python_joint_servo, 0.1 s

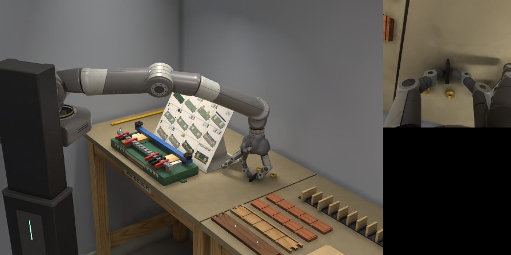R joints 71 80 22 38 -45 77 -156, 384 -683 24, 0 0 -100, 22 98 0, 21, tips 0 -23 176, 30 124 157, 0 21 178, -30 125 157. Torso joints 879. Base. Camera -1443 -1157 1053, 85 35 -40, 38 -92 0
arm.servo_j([1.248, 1.399, 0.377, 0.659, -0.793, 1.337, -2.723])
arm.gripper.move(0.021)
arm.move_thumb(0.000, -0.023, 0.176)
arm.move_index(0.030, 0.124, 0.157)
arm.move_middle(0.000, 0.021, 0.178)
arm.move_ring(-0.030, 0.125, 0.157)
torso.move(0.879)
base.move(0.000, 0.000, 0.000)

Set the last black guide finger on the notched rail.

arm.servo_j([1.248, 1.399, 0.377, 0.664, -0.793, 1.334, -2.721])
arm.gripper.move(0.022)
